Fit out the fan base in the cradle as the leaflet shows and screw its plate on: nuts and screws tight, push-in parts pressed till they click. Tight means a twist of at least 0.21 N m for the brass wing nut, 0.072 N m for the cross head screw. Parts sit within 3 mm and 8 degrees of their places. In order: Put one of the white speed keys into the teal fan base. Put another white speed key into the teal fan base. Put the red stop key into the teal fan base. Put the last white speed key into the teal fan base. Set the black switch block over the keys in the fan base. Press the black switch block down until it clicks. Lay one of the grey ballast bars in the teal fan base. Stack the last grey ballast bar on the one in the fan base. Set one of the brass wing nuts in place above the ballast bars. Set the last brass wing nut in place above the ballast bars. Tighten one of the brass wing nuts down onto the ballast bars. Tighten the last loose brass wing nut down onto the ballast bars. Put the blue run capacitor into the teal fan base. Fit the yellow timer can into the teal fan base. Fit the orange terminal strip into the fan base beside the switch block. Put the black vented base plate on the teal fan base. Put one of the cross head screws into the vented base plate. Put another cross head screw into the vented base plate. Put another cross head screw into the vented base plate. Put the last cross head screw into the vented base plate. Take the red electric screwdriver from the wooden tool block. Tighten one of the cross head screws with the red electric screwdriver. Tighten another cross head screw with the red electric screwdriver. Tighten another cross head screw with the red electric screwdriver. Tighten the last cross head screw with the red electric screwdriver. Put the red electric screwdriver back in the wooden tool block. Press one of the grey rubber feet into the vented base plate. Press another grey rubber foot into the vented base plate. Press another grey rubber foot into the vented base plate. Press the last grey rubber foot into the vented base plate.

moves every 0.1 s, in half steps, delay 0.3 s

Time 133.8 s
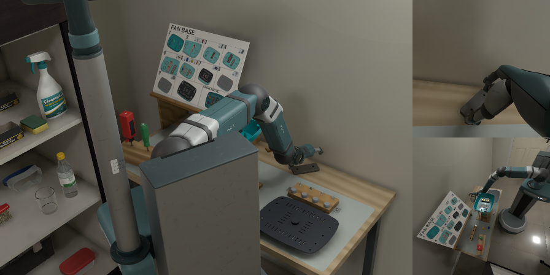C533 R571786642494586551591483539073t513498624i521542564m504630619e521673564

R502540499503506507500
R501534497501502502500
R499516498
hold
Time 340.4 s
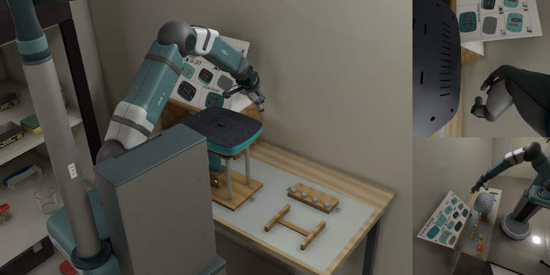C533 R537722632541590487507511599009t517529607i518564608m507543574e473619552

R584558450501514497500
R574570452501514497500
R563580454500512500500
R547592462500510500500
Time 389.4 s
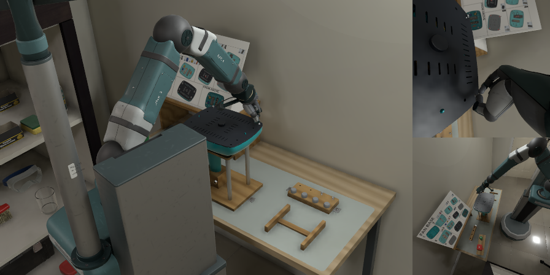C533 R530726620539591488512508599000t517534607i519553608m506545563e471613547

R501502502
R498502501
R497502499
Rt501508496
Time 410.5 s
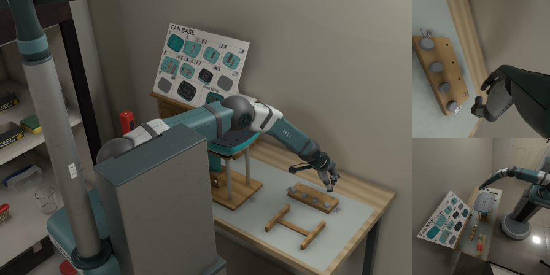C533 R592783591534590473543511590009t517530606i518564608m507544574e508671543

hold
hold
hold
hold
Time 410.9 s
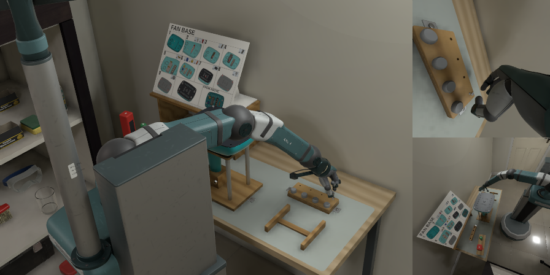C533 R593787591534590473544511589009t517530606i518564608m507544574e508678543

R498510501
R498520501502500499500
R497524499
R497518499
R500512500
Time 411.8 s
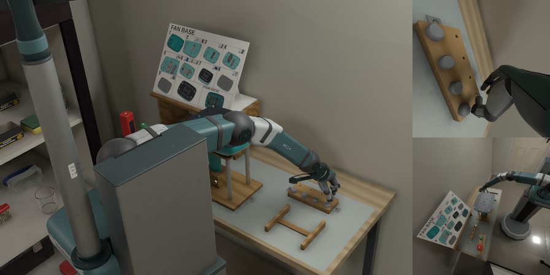C533 R592792591534590473544510589009t517530606i518564608m507544574e507683543

Rt500505500i500495500
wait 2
Ri500495500
Rt500501500i500495500
Rt500497500i500495500
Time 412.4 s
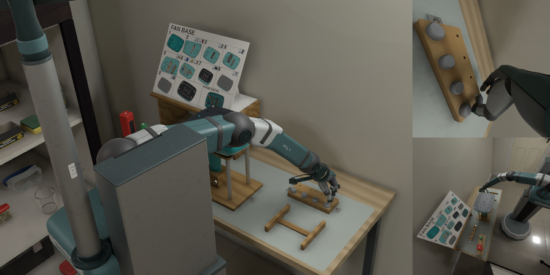C533 R592792591534590473544510589004t517533606i518561608m507544574e507684543

Rt500496500i501495500
Rt500500499i500499499
Rt501504499i501497498m500500498
Rt500504501i500498500m499500500
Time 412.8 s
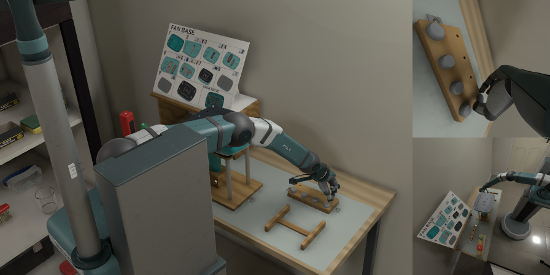C533 R592792591534590473544510589000t517535606i519555608m507544574e507684543

Rt500499500i500499500
Rt500502498i500497498m500499500
Rt501505497i501495497m500500497
Rt501506497i501495497
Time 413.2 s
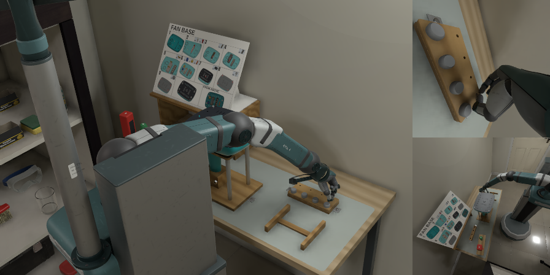C533 R592792591534590473544510589000t518534606i519554608m507544573e507684543

Rt501507497i501493496m500500497
Rm500500497
Rm500500497
Rm500500497
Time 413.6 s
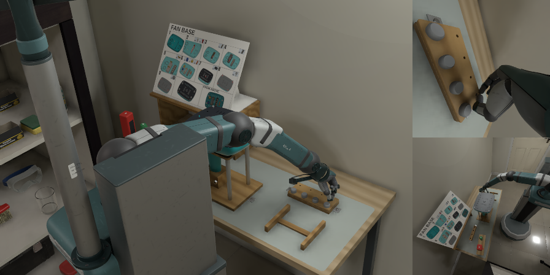C533 R592792591534590473544510589000t517534606i519553608m506544571e507684543

hold
Rm500500497
hold
hold
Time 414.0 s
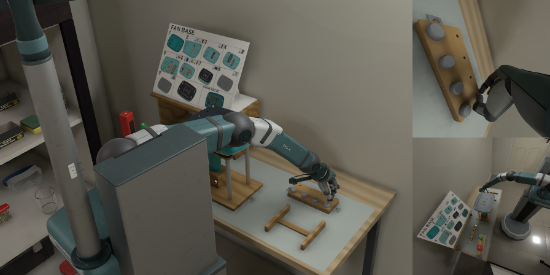C533 R592792591534590473544510589000t517534607i519553608m506544568e507684543

Rm500501497
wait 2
R500496500
R500492500
R500486500
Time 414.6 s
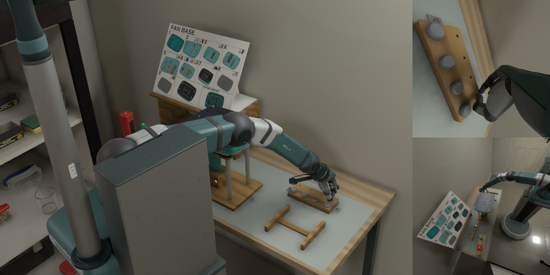C533 R592792591534590473544510589000t517534607i519553608m506545563e507684543

R499482498
R499480498
R500476500
R493462498
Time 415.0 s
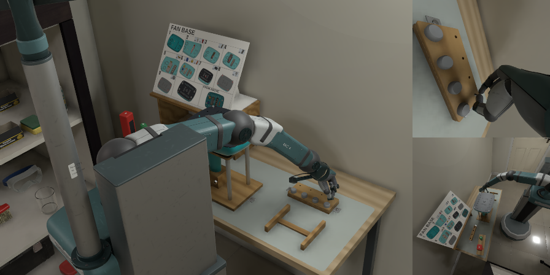C533 R592791591534590473544510589000t517534607i519553608m506545563e507682543

R485442500498498501500
R469424497
R452412497498496501500
R435410498500494500500
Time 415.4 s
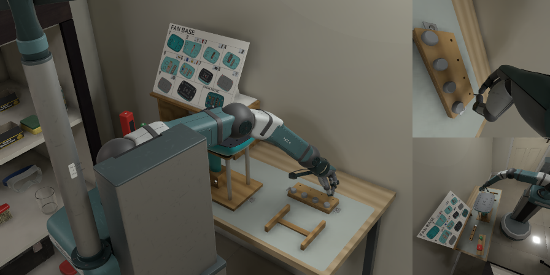C533 R592785591534590473544510589000t517534607i519553608m506545563e508675543

R425416499499494503500
R418422500499494503500
R416424499498492501500
R413426498498492501500
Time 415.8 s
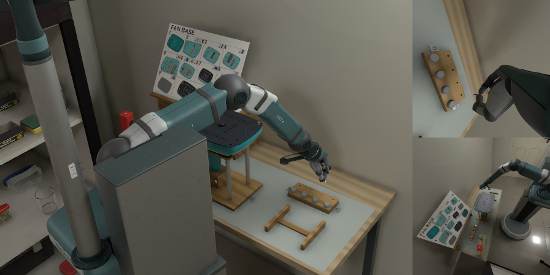C533 R582767590535590474541510591000t517534607i519553608m506545563e504652543

R412428500499492503500
R412428500499490503500
R412428500500490500500
R409430499500490500500
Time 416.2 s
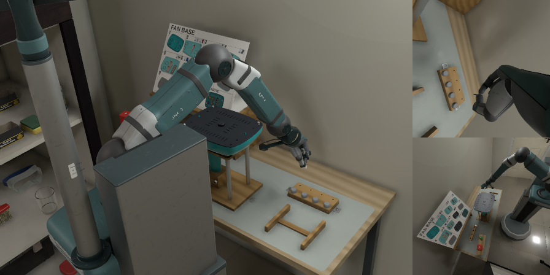C533 R564751590537590476535510593000t517534607i519553608m506545563e494630542

R408434500498488501500
R406438502498486501500
R403440504499486503500
R398444503499486503500
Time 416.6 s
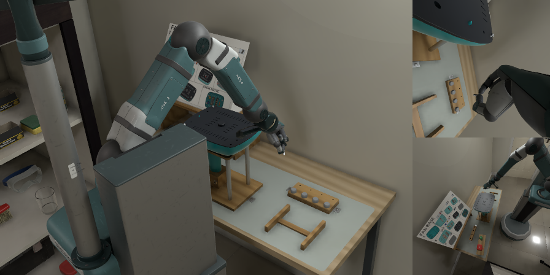C533 R546736590539590480528510595000t518534607i519553608m506545563e481614538

R396452504501484502500
R393468507500480500500
R397486510498480501500
R422516509499484503500
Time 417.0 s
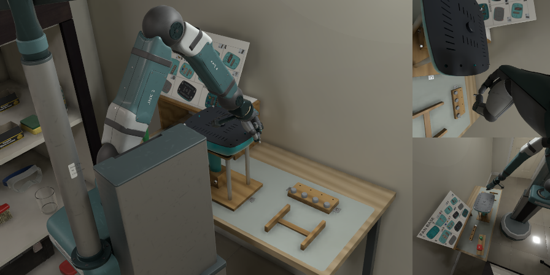C533 R525723590541590483518510598000t518534607i519553608m506545563e466601531

R454536507499490503500
R477530507
hold
hold
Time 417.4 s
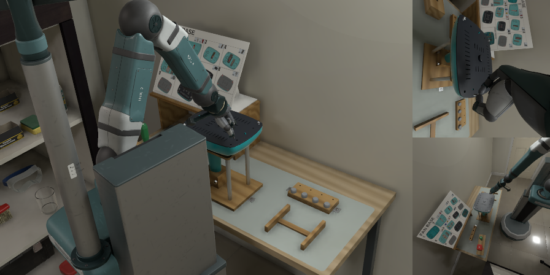C533 R506720591543590489505510599000t518534607i519553608m506545563e456596528

R498500501
hold
hold
hold
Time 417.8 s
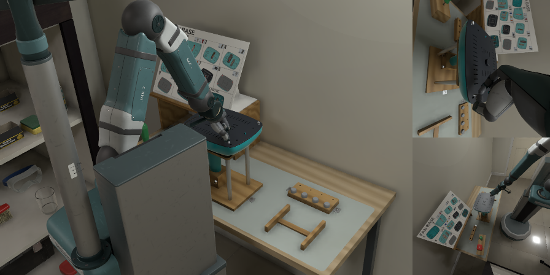C533 R503724592542590489503510599000t518534607i519553608m506545563e456598530

hold
R505500496505508502500
R509502494511518506500
R510502492513518506500
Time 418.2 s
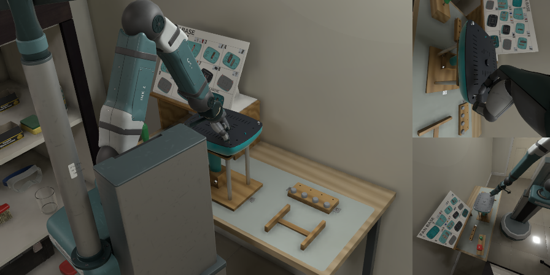C533 R503724592542590489503510599000t518534607i519553608m506545563e456598530

R507502495508510503500
R504504499503504501500
hold
R503502501
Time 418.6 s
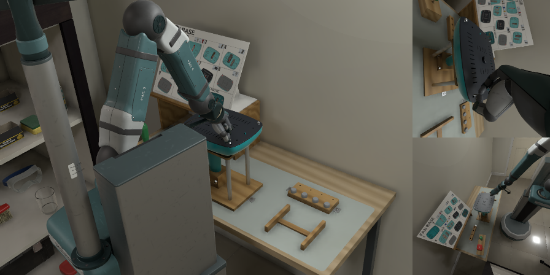C533 R504724591538592491512505599000t518534607i519553608m506545563e457598530

hold
hold
R501502502
hold
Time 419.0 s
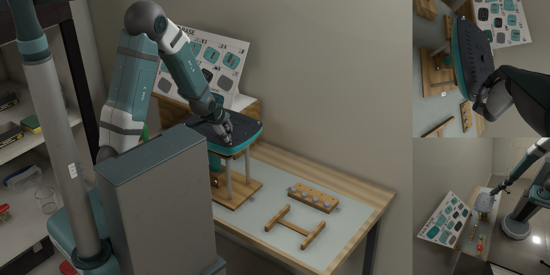C533 R505725591538592491514503599000t518534607i519553608m506545563e458598530

R500500500t500507495i501494497
hold
hold
hold
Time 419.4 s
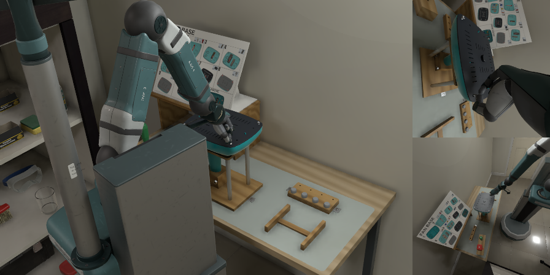C533 R505725591538592492514503599000t518534607i519553608m506545563e458598531

hold
hold
hold
hold
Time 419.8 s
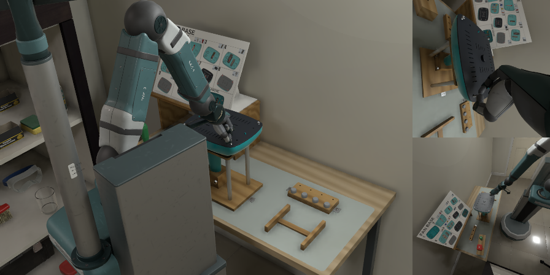C533 R505725591538592491514503599000t517535606i519554609m506545563e458598530

hold
R502502499
hold
R501502502
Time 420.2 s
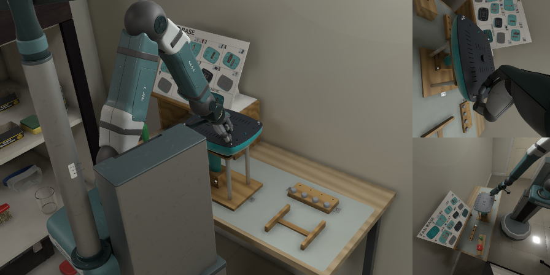C533 R505725591538592491514503599000t517535606i519554609m506545563e458598530

R501502502
hold
hold
R499502498
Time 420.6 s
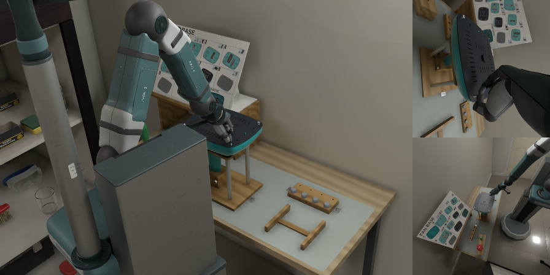C533 R505725592538592491514504599000t517535606i519554609m506545563e458598531

Rt500506497
R499504498
R500504500
R500506500
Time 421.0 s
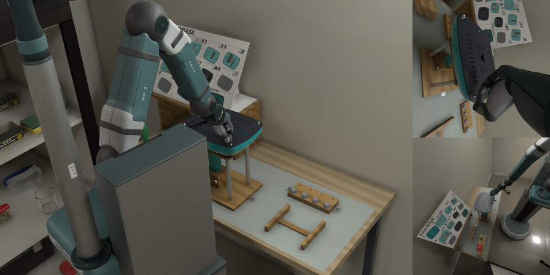C533 R505726591538592491514504599000t517535606i519554609m506545563e458599531

R500508500i502492495
R500510500
R500508500
hold
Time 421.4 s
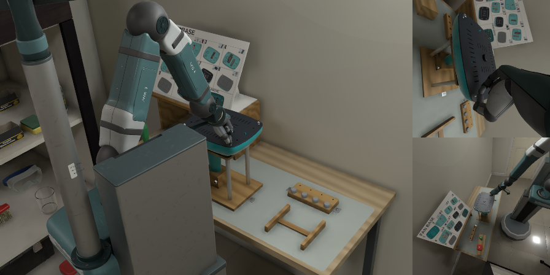C533 R505727591538592491514504599000t517535606i519554609m506545563e459599532

R500500500
hold
hold
hold
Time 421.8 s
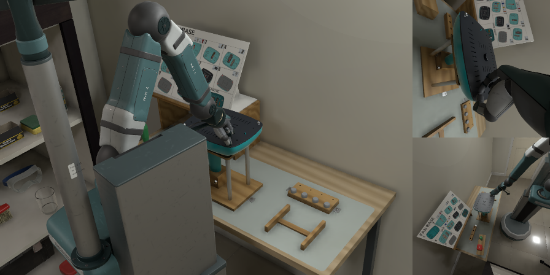C533 R505728591538592491514503599000t517535606i520553608m506545563e459600533

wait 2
Rt501504498i500496498
Rt500501500i500499500
Rt500498500i500502500
Rt500495501i500504500
R500494500t500492500i500512500m500499502
R502486499t500496500i498510499m500499506
R500478500t501499499m500500507
R500474500t501502500m500500506
R500480500i499500500m500500506
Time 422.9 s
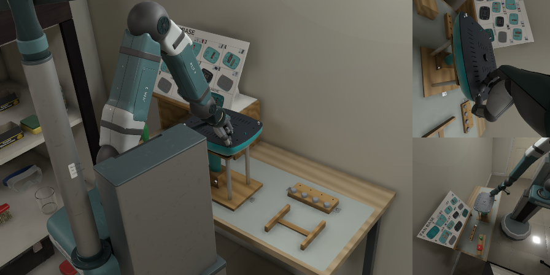C533 R505727591538592491514504599009t517529607i520560608m506544564e459599532

hold
hold
hold
R500488500m500500501
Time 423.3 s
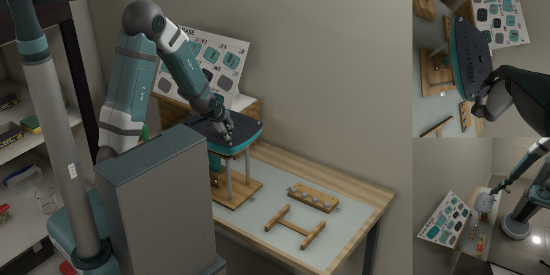C533 R505722591538592491514503599009t517530607i518564608m506544572e457597529

R500478500
R500484500
hold
hold
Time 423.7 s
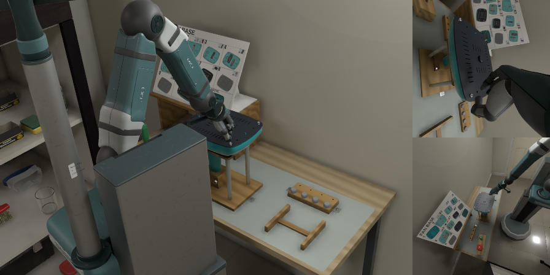C533 R505721591538592491514504599009t518530607i518564608m506544574e456597528

hold
Rt500497504i499504506m500500504
Rt500486514i499517516m499503521
Rt500472517i500532517m498525542
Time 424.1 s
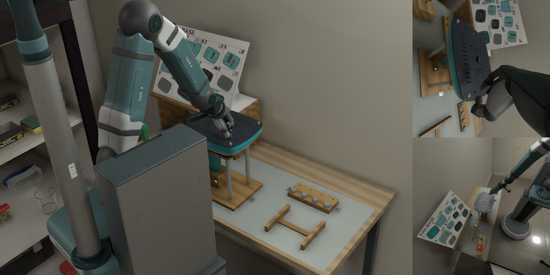C533 R505720591538592491514504599009t518530607i518564608m506544574e455596527

Rt499465512i503535509m498548544
Rt499473504i505523501m499558529
Rt498485499i504510498m500535511
Rt498493498m500519500
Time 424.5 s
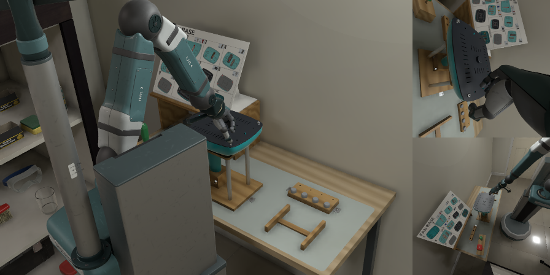C533 R505720591538592491514504599046t518511622i517589626m505554607e455596527

Rt499496499m500508499
hold
hold
hold
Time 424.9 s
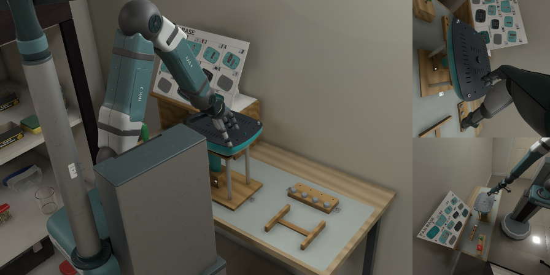C533 R505720591538592491514504599096t515489623i521603625m504602626e455596527

R499476496503506503500t500505501i500499500m500497500
R496456495506514509500t500517501i500489500m500488500
R493466492508520514500t500516501m500488500
R492486490509524518500t500513500i500492499m500488500
R494500490509526518500t500511500i500492499m500488500
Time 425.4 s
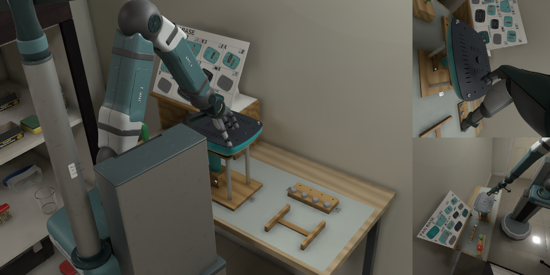C533 R505718591537593492515503599096t515488623i521602625m504606625e454595525

R491502488509526518500t499507500i500490500m500488500
R490500487509528518500t500506500i500498500m500499500
R491500488510528520500t500516499i500493500m500498500
R492502490509528518500t500503500i500497500m500498500
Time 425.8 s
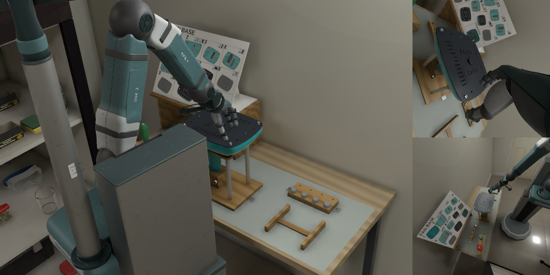C533 R503714589524597493532499595069t516506624i521590625m504590625e451593521

R491502488509526518500t501510499i500490499m500493499
R491502488508524516500t500493500i500499500m500497500
R494502490507520512500i500501500m500499500
hold
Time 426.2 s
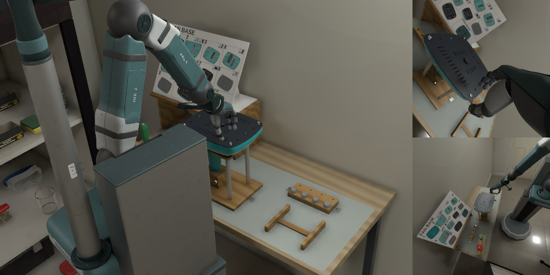C533 R500714587510599496550498586049t515519624i521581625m504585625e450593519

R500500500501504502500i500502500
hold
hold
hold
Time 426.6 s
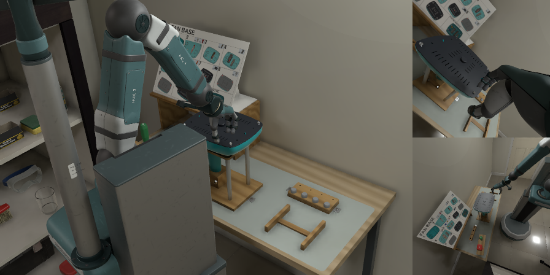C533 R498714585501600500562499578053t515513624i521580625m504581625e450592518

B505500503
B515500509
B526500515
B536501521
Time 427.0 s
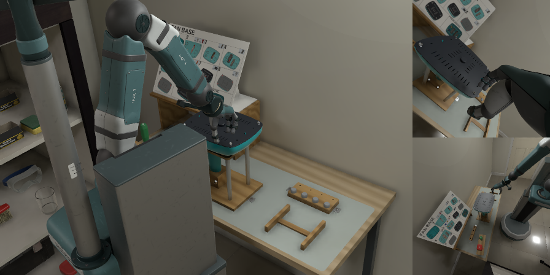C533 R498714585500600501562500578054t515512624i521581625m504581625e450592518

R498500501 B545501527
B553502531
R496500501 B559502535
B564502538
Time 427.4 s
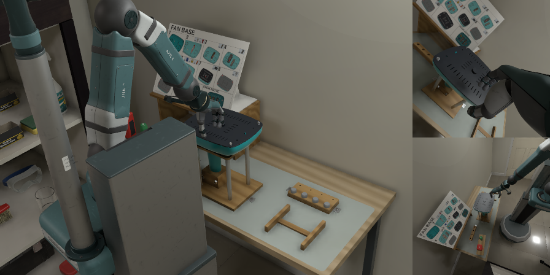C533 R485714597500600501558500581054t515512624i521581625m504581625e442592526

R498500501500500500500 B567502539
B569503541
B569503541
B567502538
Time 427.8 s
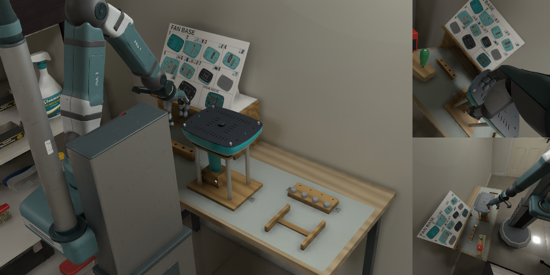C533 R456714620500600501549500587054t515512624i521581625m504581625e421592543

B563502535
B557502534
B550502530
B542501524
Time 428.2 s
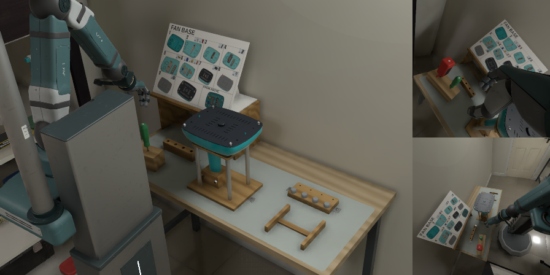C533 R420715641500600500539500592054t515512624i521581625m504581625e395592561

B533501518
R504500499 B522501512
B511500506
B503500497
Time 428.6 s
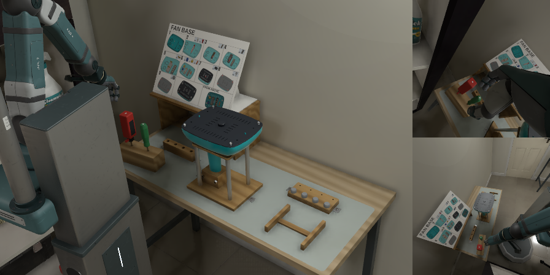C533 R393715653500600500531500595054t515512624i521581625m504581625e373592572

B500500487
B499500474
B499500460
B500500448
